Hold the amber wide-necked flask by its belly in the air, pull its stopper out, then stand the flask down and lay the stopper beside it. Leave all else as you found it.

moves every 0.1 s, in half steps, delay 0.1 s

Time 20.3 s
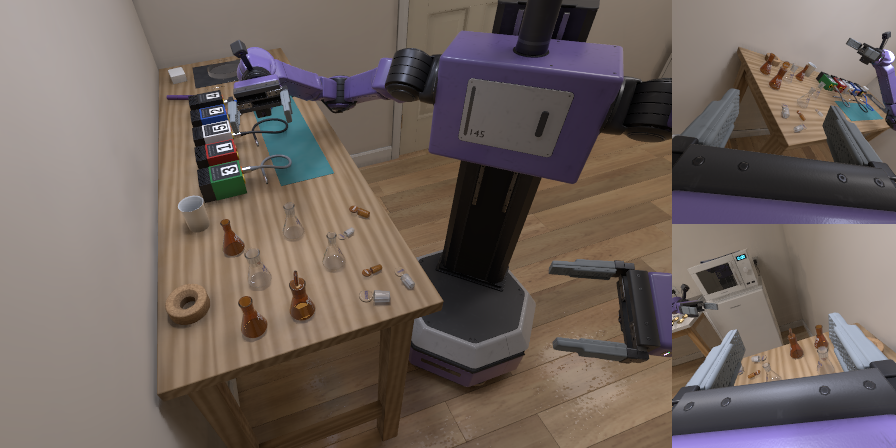C544 R459592419517507402402508484094e497631527 L566613324404513526521468592094e675570360

hold
R501500498
R504504493504498498500
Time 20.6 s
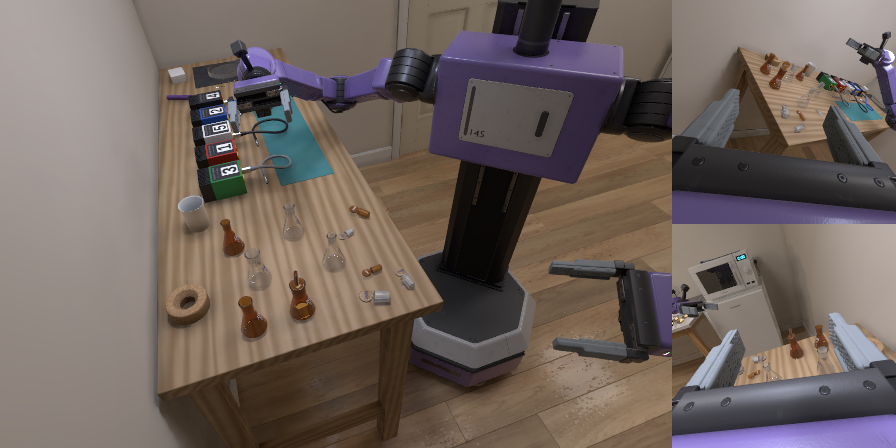C544 R459592419517507402402508484094e497631527 L566613324404513526521468592094e675570360

R508510482510496494500
R514518469520496491500e475478492
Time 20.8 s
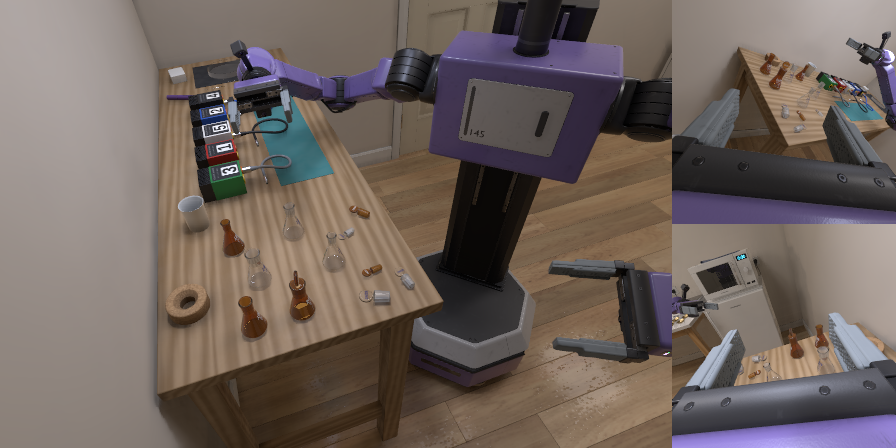C544 R459592418517508402402508483094e496631527 L566613324404513526521468592094e675570360

R522526455530494488500e462466486
R529536443540494484500e450456478 L500500500
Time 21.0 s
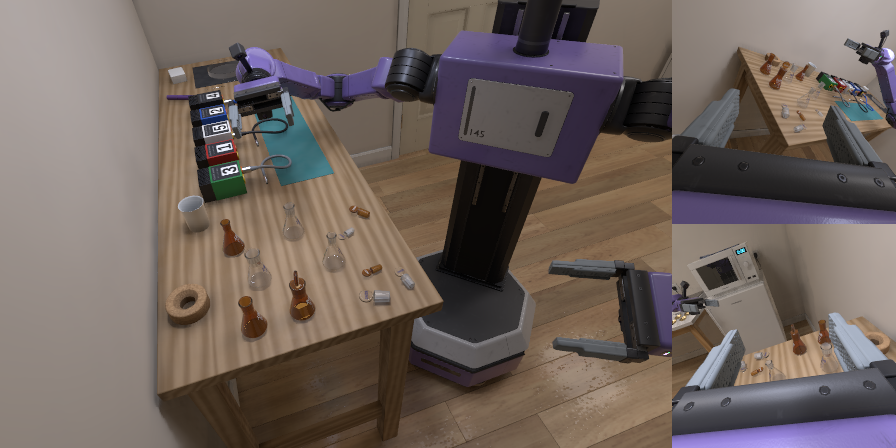C544 R460594416519512403402512482094e495630527 L566613324404513526521468592094e675570360

R534546434549496480500e442442473
R538556427559500479500e435432464
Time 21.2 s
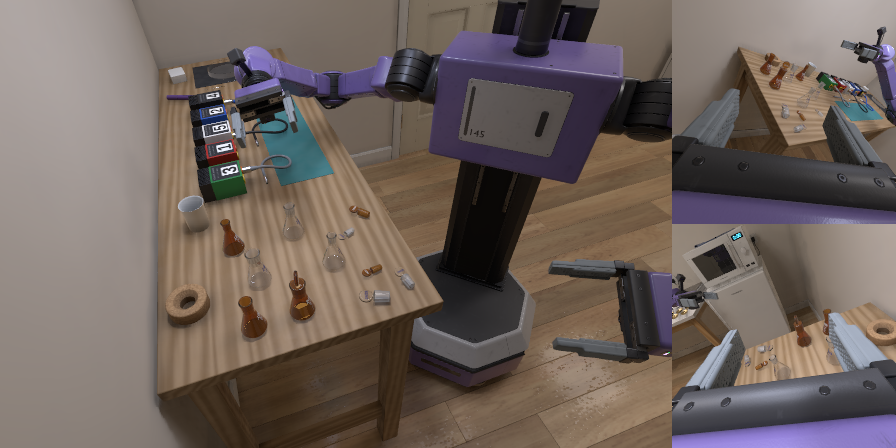C544 R462597411522522405403518482094e491627525 L566613324404513526521468592094e675570360

R542566425565506480500e432420455
R544574426571512482500e430412445
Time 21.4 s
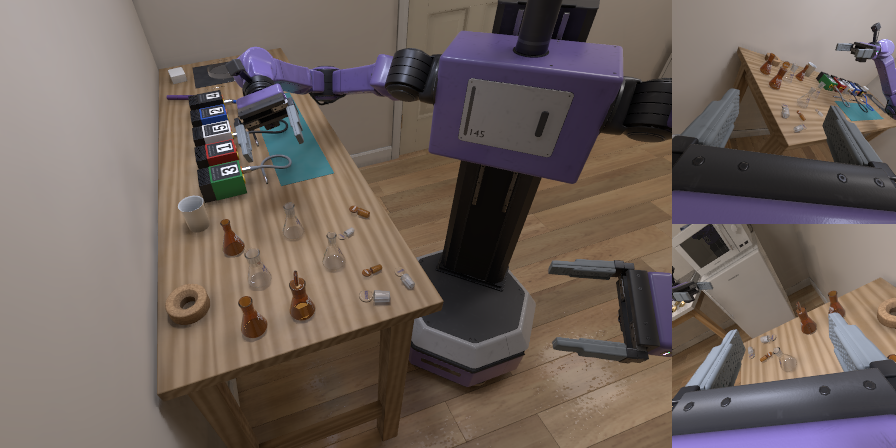C544 R465601405524536410405527485094e486622523 L566613324404513526521468592094e675570360

R543582428575520487500e430404430
R538588432577530492500e435396417
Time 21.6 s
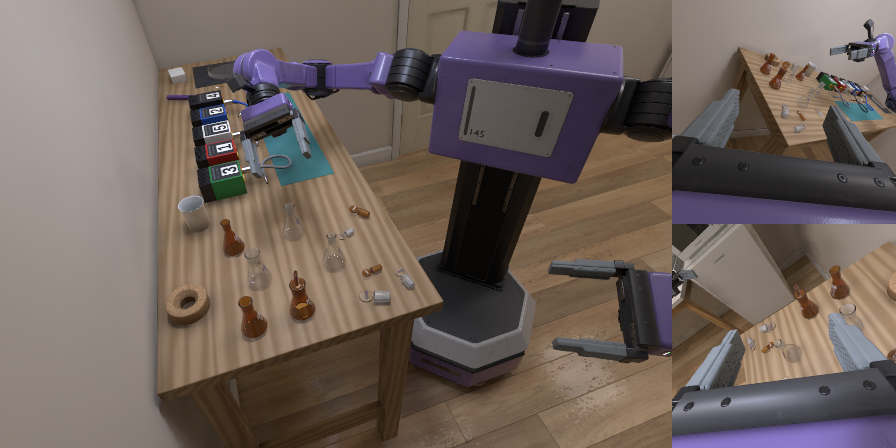C544 R469607399524552418406534494094e481615519 L566613324404513526521468592094e675570360

R533588436574540500500
R526586441569550509500
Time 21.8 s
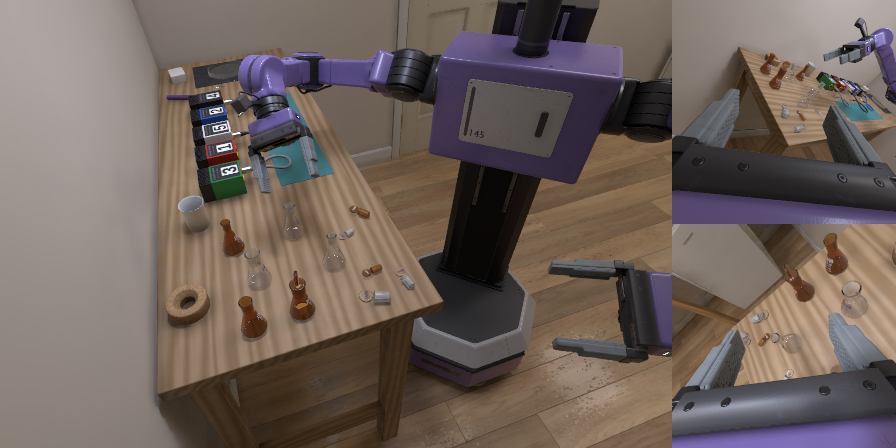C544 R472614394519568429407535509094e475607513 L566613324404513526521468592094e675570360

R521580445563558516500
R516574449552562526500
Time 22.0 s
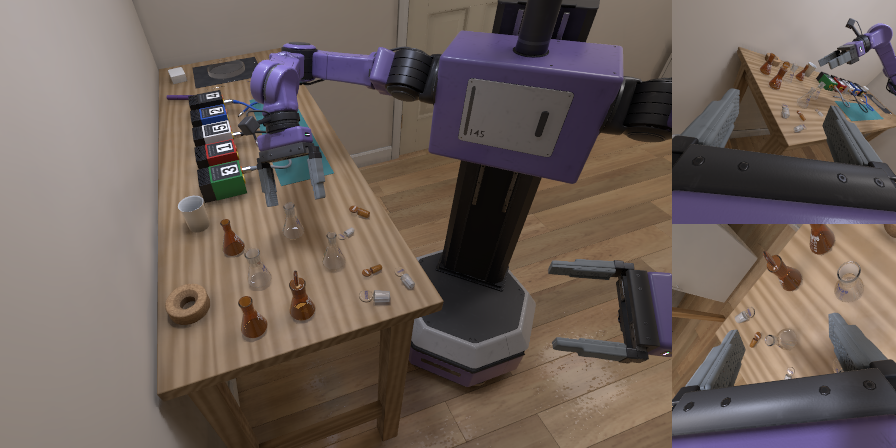C544 R475623388506583445409527532094e469594501 L566613324404513526521468592094e675570360

R511562451541564533500
R510552452527564541500e502400367
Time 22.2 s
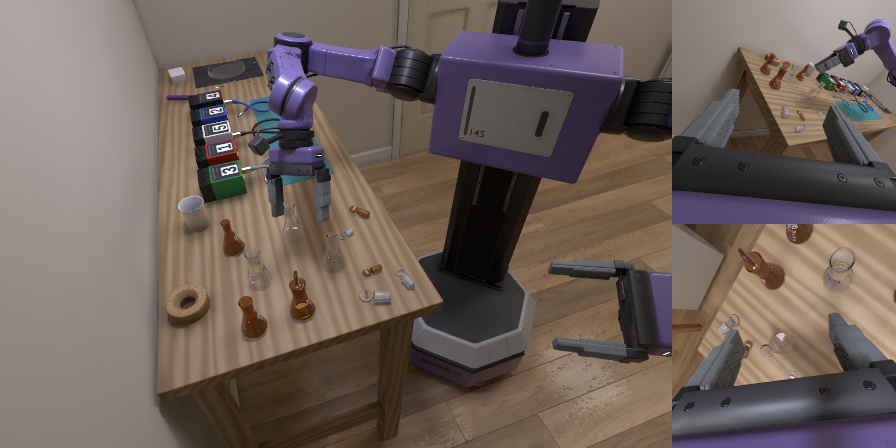C544 R475627385494589454413518546094e468589496 L566613324404513526521468592094e675570360

R508538451513562545500e517406366
R509528450499556548500e529414368
